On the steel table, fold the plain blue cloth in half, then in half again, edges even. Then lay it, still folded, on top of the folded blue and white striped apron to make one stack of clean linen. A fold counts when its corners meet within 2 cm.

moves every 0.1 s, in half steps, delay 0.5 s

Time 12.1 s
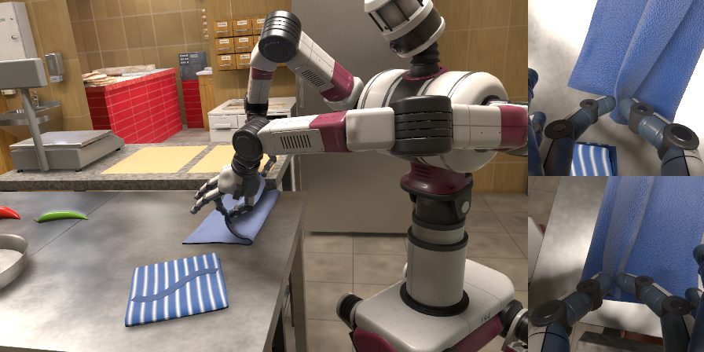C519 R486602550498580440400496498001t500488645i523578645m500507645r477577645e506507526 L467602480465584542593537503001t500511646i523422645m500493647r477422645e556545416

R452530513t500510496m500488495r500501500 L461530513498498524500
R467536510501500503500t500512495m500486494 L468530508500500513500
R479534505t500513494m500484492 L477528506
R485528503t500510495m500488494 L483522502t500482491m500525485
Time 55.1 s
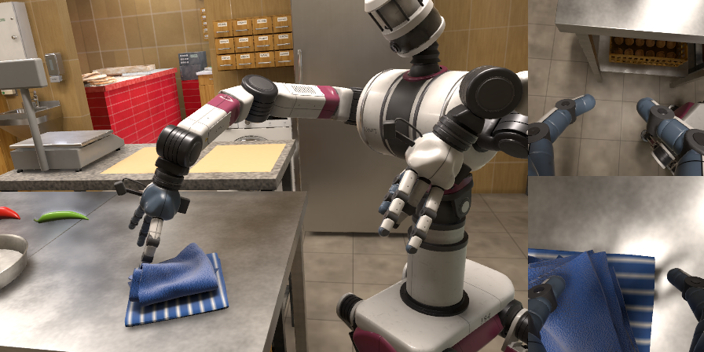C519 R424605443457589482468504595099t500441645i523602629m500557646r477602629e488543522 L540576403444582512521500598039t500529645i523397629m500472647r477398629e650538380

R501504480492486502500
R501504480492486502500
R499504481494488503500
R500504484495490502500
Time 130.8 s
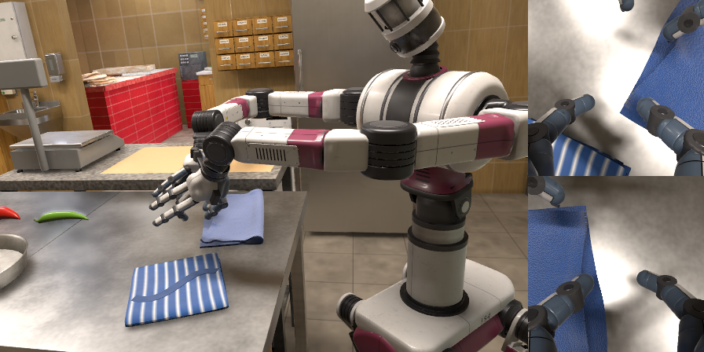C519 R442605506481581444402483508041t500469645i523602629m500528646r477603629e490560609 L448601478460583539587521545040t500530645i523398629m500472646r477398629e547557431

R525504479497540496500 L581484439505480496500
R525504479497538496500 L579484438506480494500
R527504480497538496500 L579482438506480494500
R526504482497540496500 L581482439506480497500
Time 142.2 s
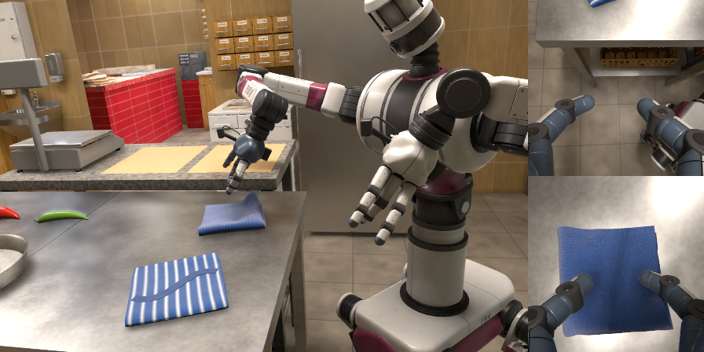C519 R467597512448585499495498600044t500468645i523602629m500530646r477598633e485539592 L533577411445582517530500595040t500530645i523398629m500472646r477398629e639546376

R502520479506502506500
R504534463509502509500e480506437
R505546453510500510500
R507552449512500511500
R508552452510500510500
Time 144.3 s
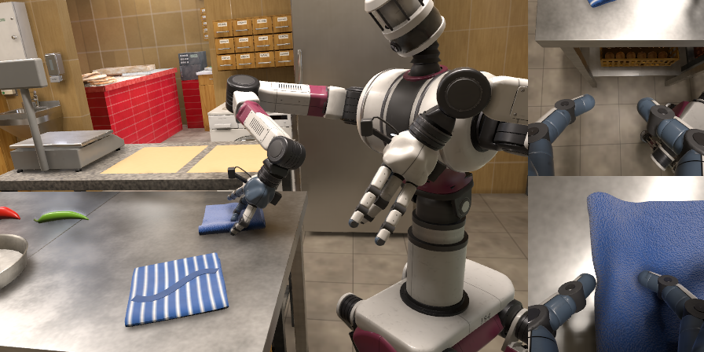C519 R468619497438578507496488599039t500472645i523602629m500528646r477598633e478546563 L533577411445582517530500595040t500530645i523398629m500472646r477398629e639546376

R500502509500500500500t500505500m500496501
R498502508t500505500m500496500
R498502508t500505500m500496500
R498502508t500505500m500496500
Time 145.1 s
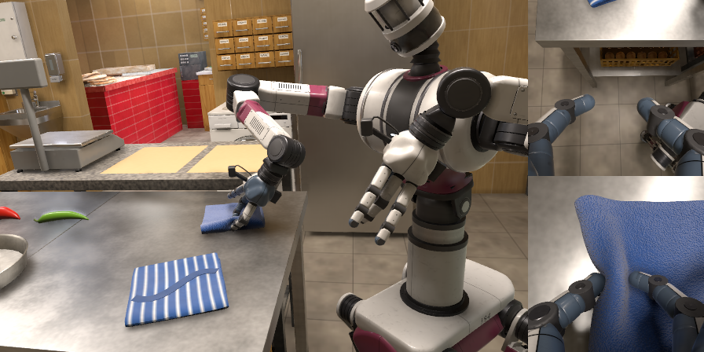C519 R468618500438578507496488599020t500482645i523602629m500519646r477598633e478545565 L533577411445582517530500595040t500530645i523398629m500472646r477398629e639546376

Rt500507499m500498499
Rt500503499m500495499r500504496
R498502499t500509496i500498502m500485495r500502498
R494494499498504499500t500514493i500495504m500477490r500499501
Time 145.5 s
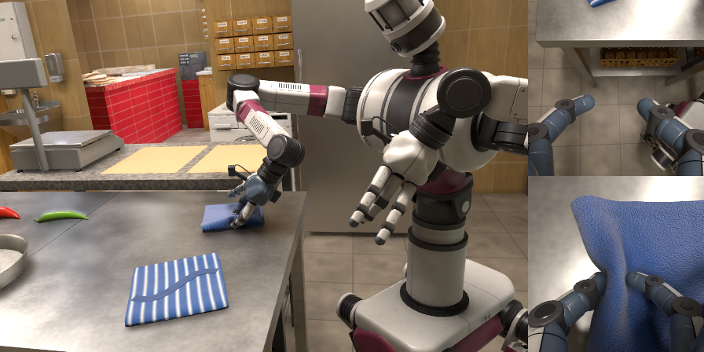C519 R468618500438578508496488599014t500485646i523602629m500517647r477598633e478545566 L533576411445582517530500595040t500530645i523398629m500472646r477398629e639546376

R487484495496508500500t500516492i500492506m500474488r500496503
R476472489491516500500i500493505r500495504
R467464485490520501500i500494505r500495504
R462470486493526501500i500493504r500495504
R457480488496532500500i500493504e498502478
R451492490497534501500i500493504
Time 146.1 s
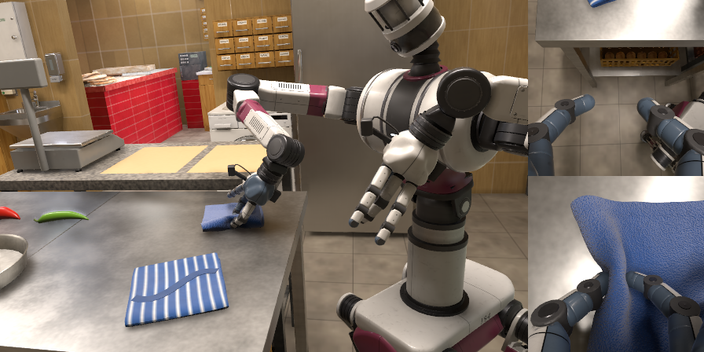C519 R467617500438578508498488599008t500489645i523599632m500514646r477596635e478545566 L533577411445582517530500595040t500530645i523398629m500472646r477398629e639546376

R448498488499534502500i500493504
R450498480499530502500i500493504
R452496472500522500500i500493504
R459494462500512500500i500495502
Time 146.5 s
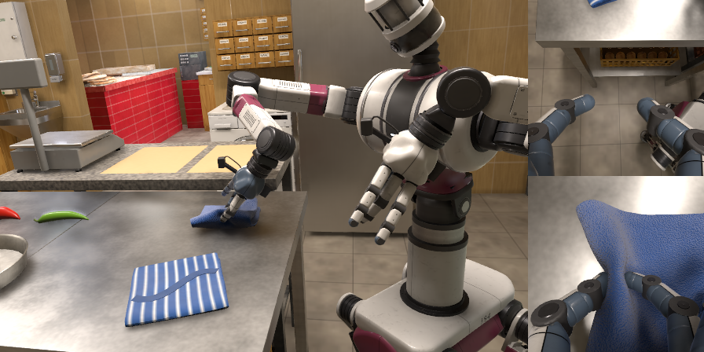C519 R462612498439579512511493599007t500489644i523592638m500514646r477592638e478543565 L533576411445582517530500595040t500530645i523398629m500472646r477398629e639546376

R463492455
R467492452
R467492451
R467492451
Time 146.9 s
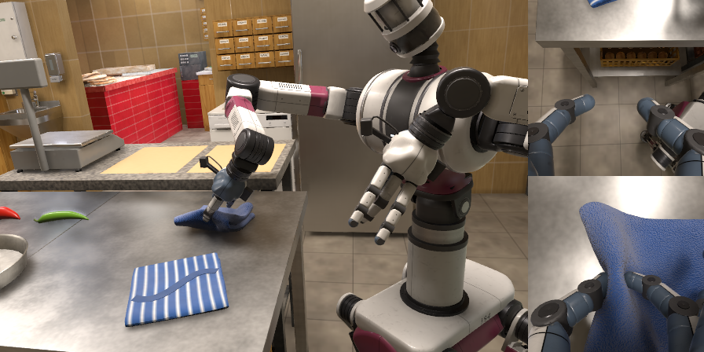C519 R451610495444579525534495594007t500490644i523583643m500514646r477588641e478544558 L533576411445582517530500595040t500530645i523398629m500472646r477398629e639546376

R467494451
R467496451
R467498451
R468500449
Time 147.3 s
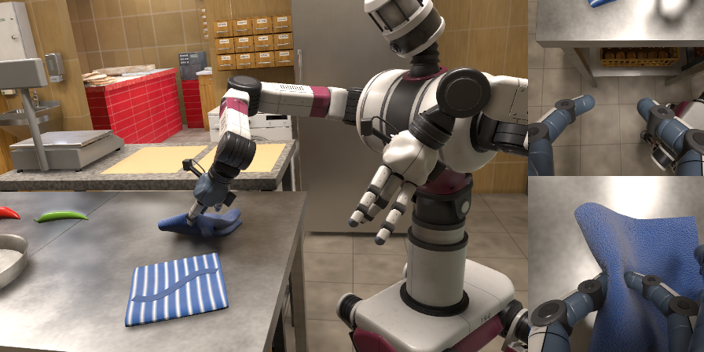C519 R443609487446579529540494592007t500490644i523578645m500514646r477588641e479545548 L533576411445582517530500595040t500530645i523398629m500472646r477398629e639546376

R470500450499498502500
R476500448499494502500
R482500449499490502500
R489500458499490502500
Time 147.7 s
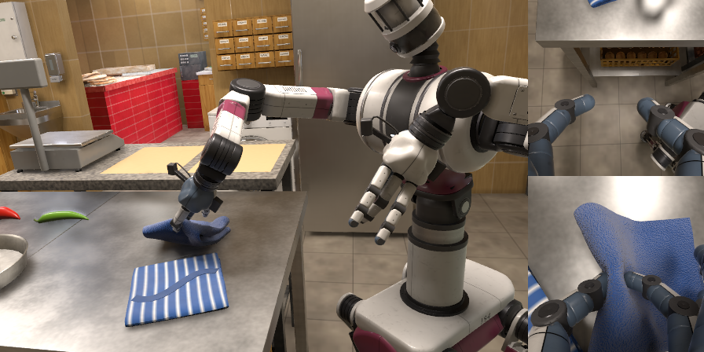C519 R436608477446579529539494592007t500490644i523578645m500514646r477588641e481546537 L533576411445582517530500595040t500530645i523398629m500472646r477398629e639546376

R493500471499492502500
hold
hold
R500500500
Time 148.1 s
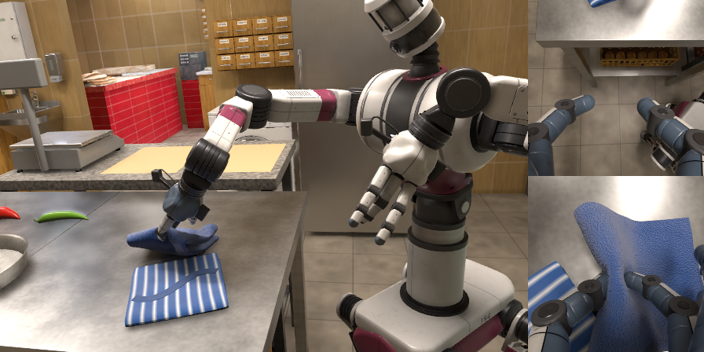C519 R430608466445579528538494592007t500490644i523578645m500514646r477588641e485549525 L533576411445582517530500595040t500530645i523398629m500472646r477398629e639546376

hold
hold
hold
R502500492500494500500
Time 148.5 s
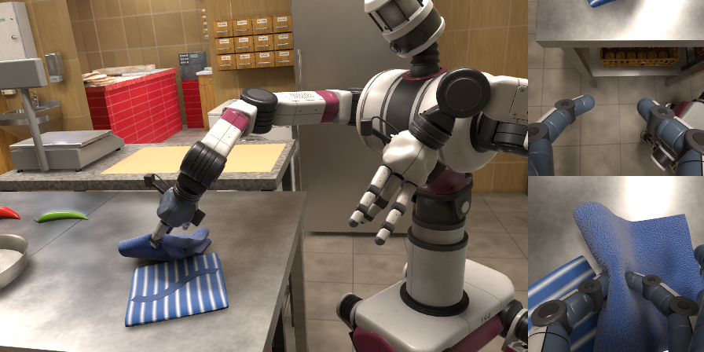C519 R428608460444579525533494594007t500490644i523578645m500514646r477588641e488551520 L533576411445582517530500595040t500530645i523398629m500472646r477398629e639546376

R508498481500486500500
R514498469500478500500
R519498460498472499500
R524498456498468499500
R527498458500466500500
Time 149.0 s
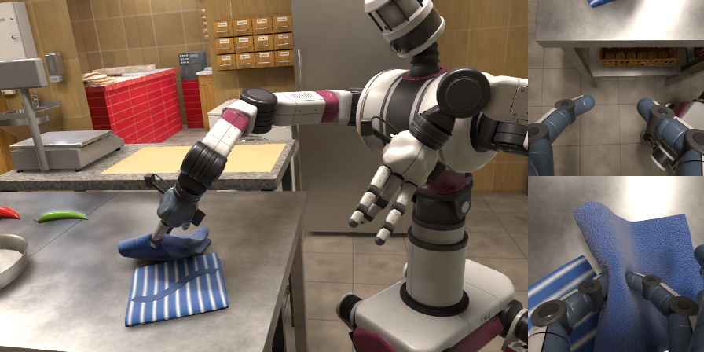C519 R428608460443579524533494594007t500490644i523578645m500514646r477588641e488551520 L533576411445582517530500595040t500530645i523398629m500472646r477398629e639546376

R530500457500466500500
R528500456500468500500
R526500455498470499500
R526500455498474499500
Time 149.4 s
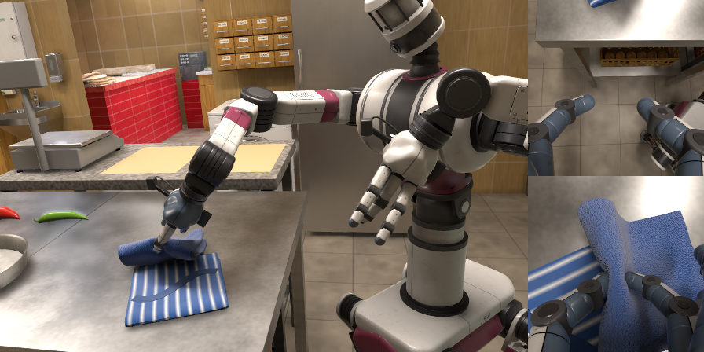C519 R431607453440579514516495599007t500489644i523578645m500514646r477588641e488550520 L533576411445582517530500595040t500530645i523398629m500472646r477398629e639546376

R523500453500480500500
R519500451500486500500
R516500449
R512500452
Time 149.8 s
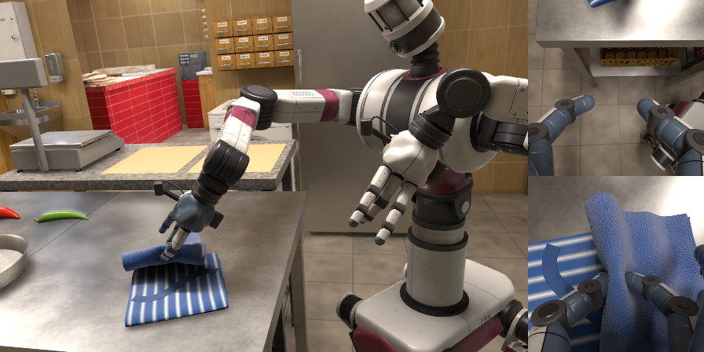C519 R437607443438579500493494600007t500489644i523578645m500513646r477588641e488548520 L533576411445582517530500595040t500530645i523398629m500472646r477398629e639546376

R508500459
R506500472
R503500486
hold
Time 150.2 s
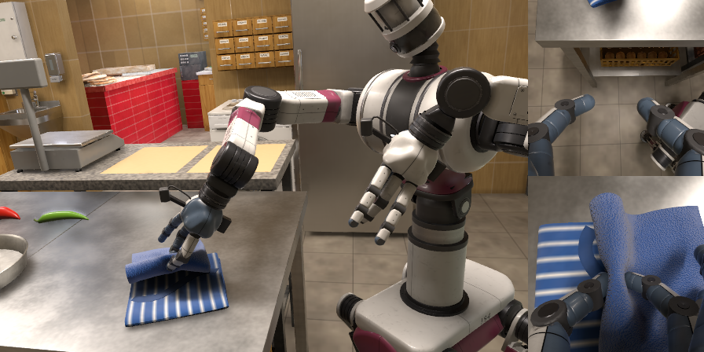C519 R442607433439579492481495598007t500489644i523578645m500513646r477588641e490549516 L533577411445582517530500595040t500530645i523398629m500472646r477398629e639546376

R500500500
hold
hold
R502500496
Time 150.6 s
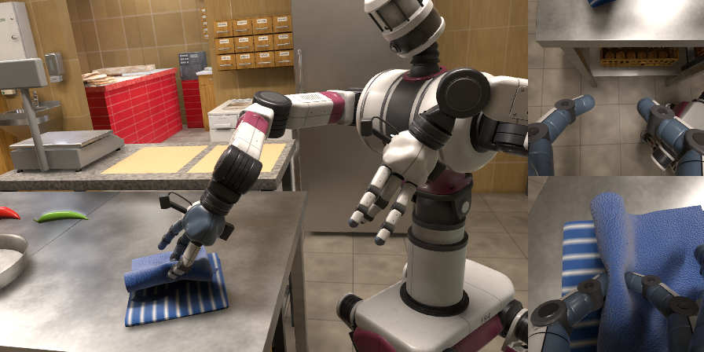C519 R443607426439579492481495598007t500489644i523578645m500513646r477588641e496551508 L533577411445582517530500595040t500530645i523398629m500472646r477398629e639546376

R504502493500504500500
R506504485500508500500
R508504481500510500500
R509504484500510500500
R506502489
R503500495499504502500
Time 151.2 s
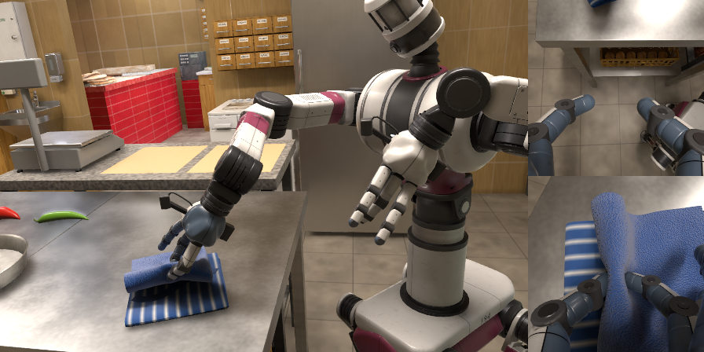C519 R444607425439579493481495598007t500489644i523578645m500513646r477588641e497552506 L533576411445582517530500595040t500530645i523398629m500472646r477398629e639546376

hold
hold
hold
hold
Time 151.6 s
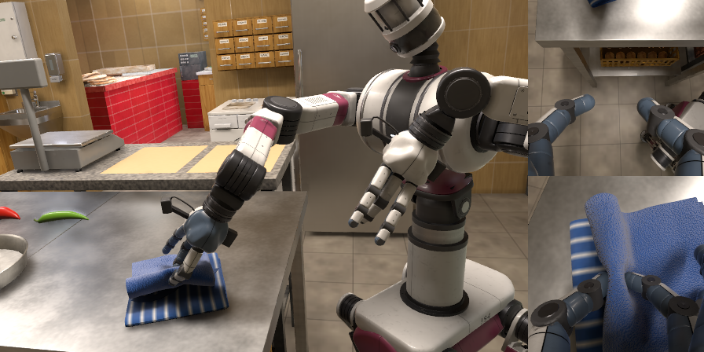C519 R445608422439579496488495599007t500489644i523578645m500513646r477588641e502554501 L533577411445582517530500595040t500530645i523398629m500472646r477398629e639546376

R500502504
R500502509
R499502515500502500500
R500504516
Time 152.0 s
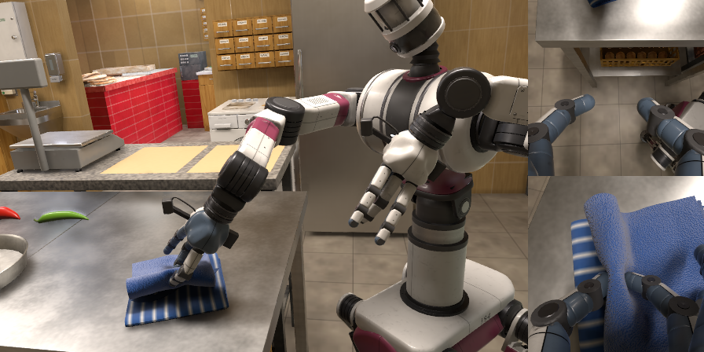C519 R445608422438579497489495599007t500489644i523578645m500513646r477588641e503555500 L533576411445582517530500595040t500530645i523398629m500472646r477398629e639546376

R501504514501502498500
R501504512
hold
hold
hold
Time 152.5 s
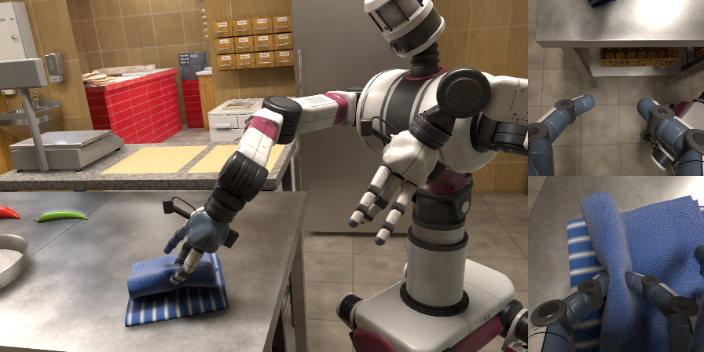C519 R445608423438579497489495599007t500489644i523578645m500513646r477588641e501554502 L533576411445582517530500595040t500530645i523398629m500472646r477398629e639546376

R500502500504500502500
R500506500506500501500
R500510496511502501500
R501512494513500500500
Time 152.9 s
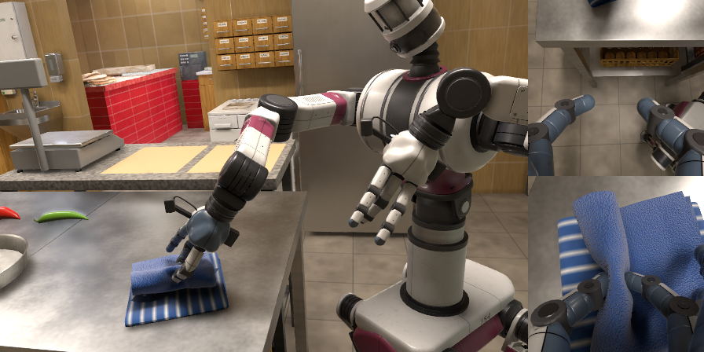C519 R445609426439579498490495599007t500489644i523578645m500513646r477588641e499553504 L533577411445582517530500595040t500530645i523398629m500472646r477398629e639546376

R501512494515500501500
R500514496514500503500
hold
hold
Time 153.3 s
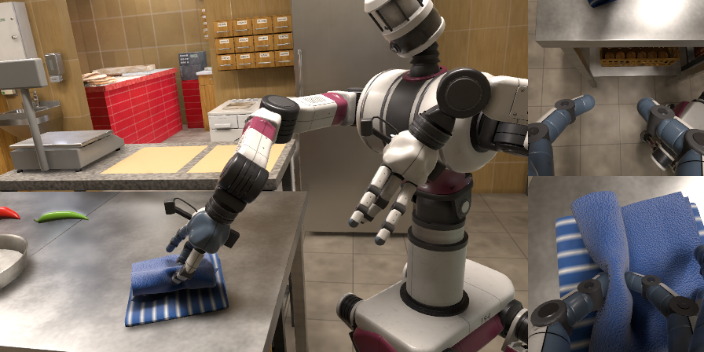C519 R445610426438579500490492599007t500489644i523578645m500513646r477588641e500554503 L533576411445582517530500595040t500530645i523398629m500472646r477398629e639546376

hold
hold
hold
Rt500511494i500502499m500481491r500503498
